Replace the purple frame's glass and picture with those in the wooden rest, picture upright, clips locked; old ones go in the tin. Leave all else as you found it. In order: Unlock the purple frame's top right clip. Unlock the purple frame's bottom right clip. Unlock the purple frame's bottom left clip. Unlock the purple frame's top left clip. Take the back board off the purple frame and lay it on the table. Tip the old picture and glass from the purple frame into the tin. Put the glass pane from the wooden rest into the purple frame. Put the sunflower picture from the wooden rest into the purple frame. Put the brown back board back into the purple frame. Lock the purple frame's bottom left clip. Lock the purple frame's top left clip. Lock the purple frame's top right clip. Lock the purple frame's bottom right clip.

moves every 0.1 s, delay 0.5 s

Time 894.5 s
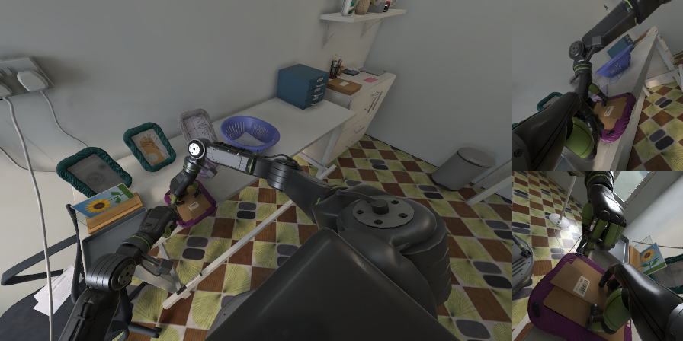C547 R436643340500600499424499436021t517522607i517570607m506545563r490543557l478542551e522598332 L430636320508586550485550415000t521456580i518454624m506456574r490459566l478462560e410622203

L496506547
L499507531
L501508512
L501506499
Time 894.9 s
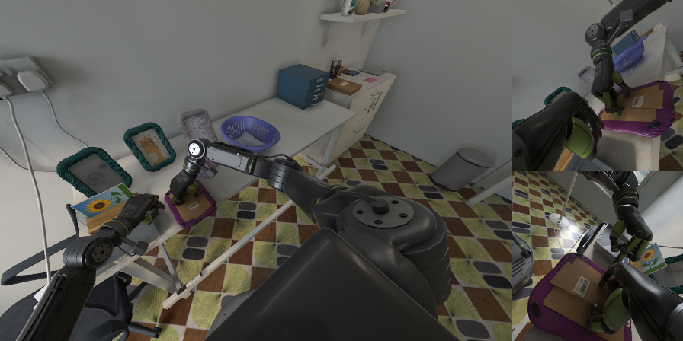C547 R436643340500600499424499435021t517522607i517570607m506545563r490543557l478542551e522598332 L416635333509586549485550415000t521456580i518452625m506456574r490459566l478462560e405615216

L501503493
L501501491
L501499491
L500499491i500501500
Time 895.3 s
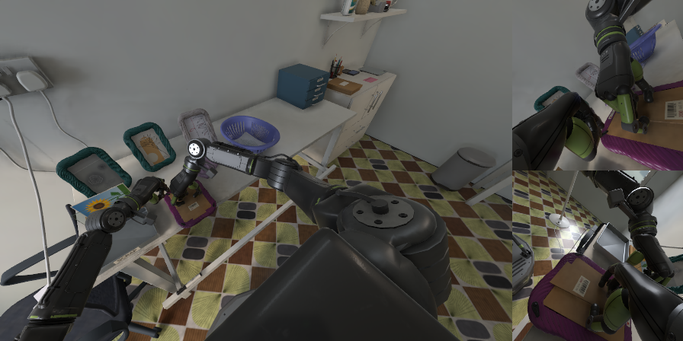C547 R436643339500600499424499435021t517522607i518570607m506545563r490543557l478542551e522598332 L414638349509587549485550415000t521456580i518452625m506456574r490459566l478462560e407611229

L498499492
L499494494
L501488495i499502499
L501485487
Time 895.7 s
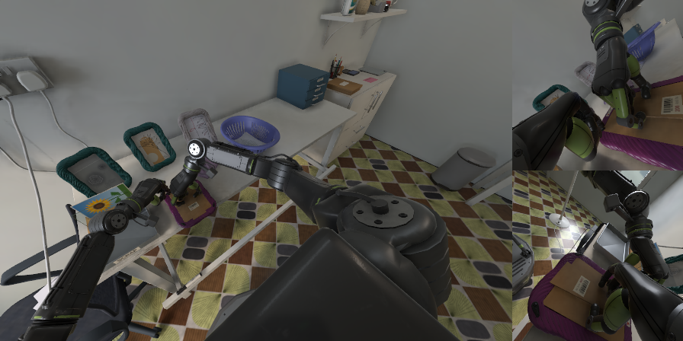C547 R436643340500600499424499435021t517522607i517570607m506545563r490543557l478542551e522598332 L414640347509586550485550415000t521456580i518451625m506456574r490459566l478462560e407613227

L498485476
L496486469i500500501
L496487469
L498490474
